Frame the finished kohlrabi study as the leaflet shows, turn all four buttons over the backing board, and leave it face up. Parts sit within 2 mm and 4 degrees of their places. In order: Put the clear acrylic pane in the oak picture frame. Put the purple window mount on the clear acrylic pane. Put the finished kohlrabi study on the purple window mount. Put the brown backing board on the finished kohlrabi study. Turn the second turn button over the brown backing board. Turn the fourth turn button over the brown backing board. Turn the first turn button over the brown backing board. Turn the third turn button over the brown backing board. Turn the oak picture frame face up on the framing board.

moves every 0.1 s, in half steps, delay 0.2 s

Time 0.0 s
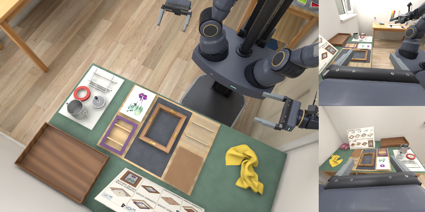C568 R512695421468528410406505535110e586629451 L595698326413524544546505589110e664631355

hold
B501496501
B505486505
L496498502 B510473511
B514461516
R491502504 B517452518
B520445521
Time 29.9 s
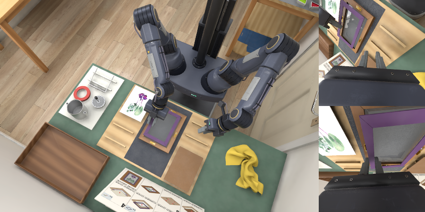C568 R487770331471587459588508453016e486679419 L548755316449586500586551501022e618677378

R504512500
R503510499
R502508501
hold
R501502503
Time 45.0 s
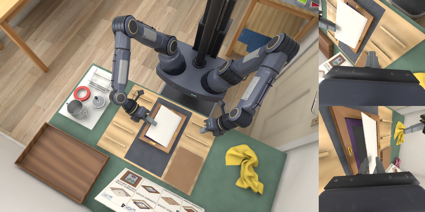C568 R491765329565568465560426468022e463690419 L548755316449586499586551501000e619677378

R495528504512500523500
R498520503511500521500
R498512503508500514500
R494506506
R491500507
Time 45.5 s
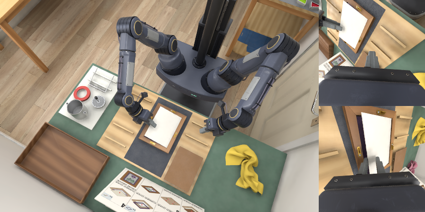C568 R489772330551581473572442461022e468689415 L548755316449586499586551501000e619677378

R489498507
R489498507
R488498509
R488494509
R489490507
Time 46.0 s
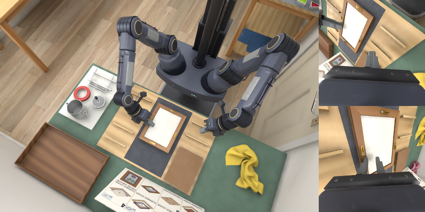C568 R487772331551582473572443461022e467688416 L548755316449586499586551501000e619677378

R491490507
hold
hold
hold
R509482489498502508500 L500498481500506500524
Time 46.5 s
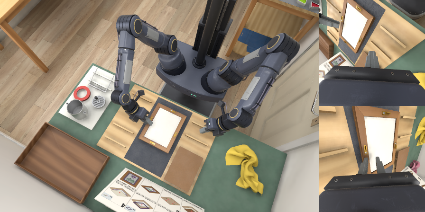C568 R485770332551582473572442461022e467688418 L548755316449586499586551501000e619677378

R519466472495504516478 L497500459500512500500
R533460448492508521500 L496506437502520501500
R545466429492510525500 L494510424501526503500
R554476418492510530500 L495516415501528503500
R558486414489510531500 L494520413501528503500
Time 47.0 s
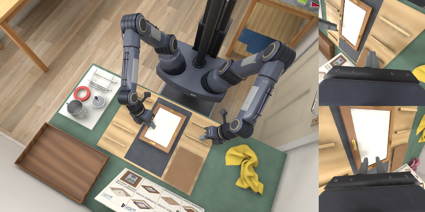C568 R491763322537587467578452460011e475685414 L547756304448585507585552489009e611679365

R559496409488512532500 L492526412500528504500
R558506411489512533500 L493530414500528504500
R553514420490510532500 L494532424501526505500
R544522431491508527500 L494534436501522505500
R533528448492508521500 L494534452500518504500
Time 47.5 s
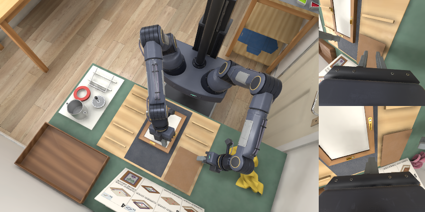C568 R506763298507590457585472455000e496688398 L545764280449583522577555468024e600695339

R522528467495506516500 L495530469498514503500
R509516485497502510500 L498516487
L499504497
hold
hold
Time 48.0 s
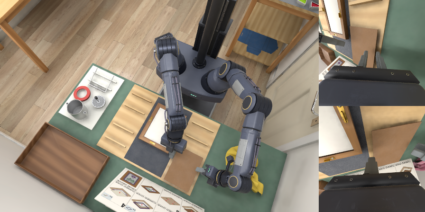C568 R512769289494588453586481453000e507692390 L545770272450582528572557460024e597706330

hold
hold
R498500503
L498496503
hold
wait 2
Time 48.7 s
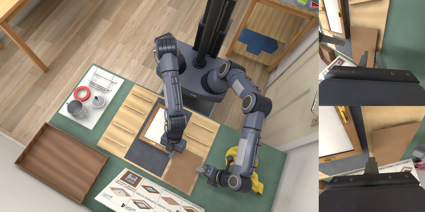C568 R511769289494588453586481453000e507692391 L544770272450582527572557461024e597706330

R499512502 L498508503
R499524502 L495516504
R501530503 L494520506
R501530503 L493520508
R502524501 L494516506
R502516501 L494510506
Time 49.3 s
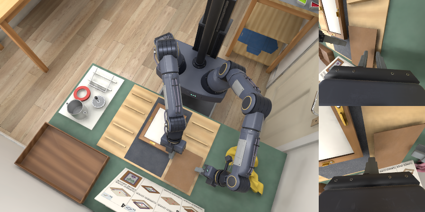C568 R512774289494588454586481453000e508694389 L544774273450582527572557461024e596706330

R501508503 L491504507
L488500509
R499500502 L488498509
L491496507502500501500
L492492505503500507500
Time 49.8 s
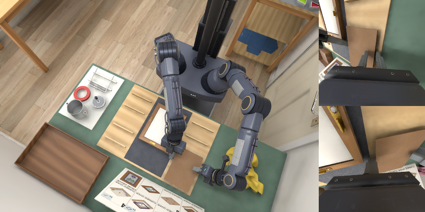C568 R512778289494588453586481453000e508695388 L541776274450582527572557461024e596706330

L496486502506500510500
L497476505510500518500
L497466505514500527500
L493460508518500532500
L489460507518500532500
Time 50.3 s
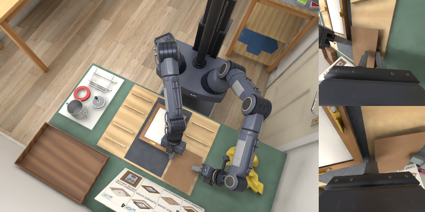C568 R512778289494588453586481453000e508695388 L540772275441574532565567465024e599709328

L488460509517500531500
L488466509514500527500
L493480508507500516500
hold
hold
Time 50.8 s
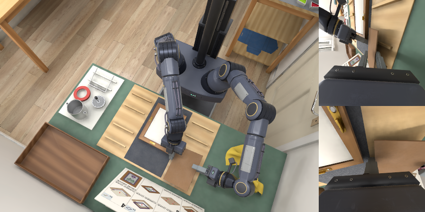C568 R512778289494588453586481453000e508695388 L538763276424551541545586476024e604714325

L499498502500500500476
hold
hold
hold
hold
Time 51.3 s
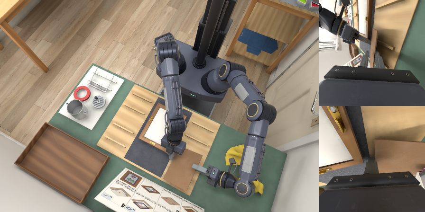C568 R512778289494588453586481453000e508695388 L537763276424550541544587476005e604714325

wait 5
L498500503
hold
hold
R496468511500504496500 L500494504
R489440522502508489500 L499484506
R475430541502508485500 L494470515
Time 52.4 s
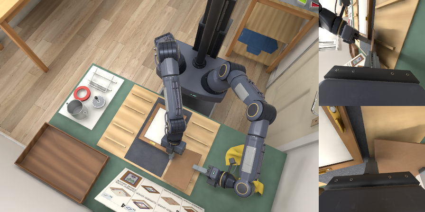C568 R512776289494589454585480452000e507694389 L537763276424550542543587476002e604714325

R460434563501510482500 L488460528499500497500
R454446577501510482500 L479458548
R451460582503510483500 L471462564499500497500
R447470585503510483500 L469472572498500496500
R445476588503510483500 L466478577
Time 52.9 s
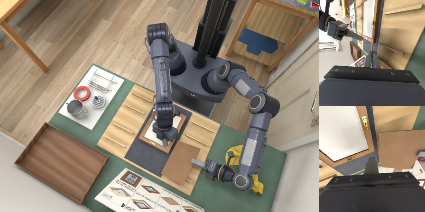C568 R502760306504589455577469444000e496683406 L533754286425552541545586476002e605703332

R446482587503510483500 L466484577498500499500
R445486588504510481500 L465490579499500497500
R445490588504510481500 L466494580498500496500
R445492588503510483500 L466498580
R445494588503510483500 L467502578499500497500
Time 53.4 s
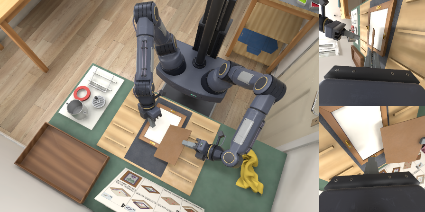C568 R487756329515589457565458436000e484677429 L523750307426554540548584474002e607691345

R444496590503510483500 L467504576499500497500
R446496587503510483500 L470506570499500497500
R449498581503510483500 L476510560499500497500
R455500571504508486500 L482514545
R467500555502506489500 L487514530498500499500
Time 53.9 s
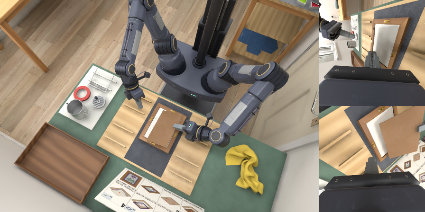C568 R472755353525587456551450430000e480676448 L515752326428557539550582474002e607685353

R481500533501504494500 L494510515
hold
hold
hold
hold
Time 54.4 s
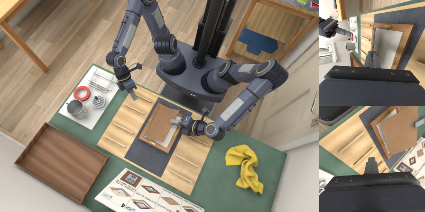C568 R467755360528586456546448428000e481676452 L513755329428558539551582473002e607685354

hold
R502498501 L502498501
hold
L503498502
R502498501
L502498501
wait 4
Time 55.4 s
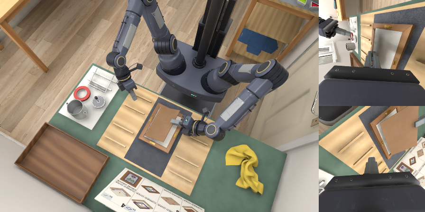C568 R467755360528586457546448428000e481676452 L513755329428558539551582473002e607685354

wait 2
L499504502
L498510503
L495514504499498502500
L495512504
L498508503
L499506502
hold
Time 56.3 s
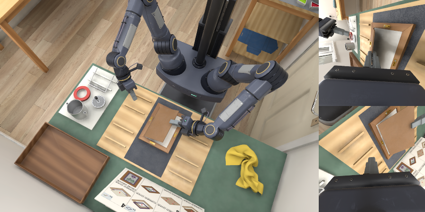C568 R467755360528586457546448428000e481676452 L512758330427557538551582473002e606685352

hold
hold
L501498503498500499520
hold
hold
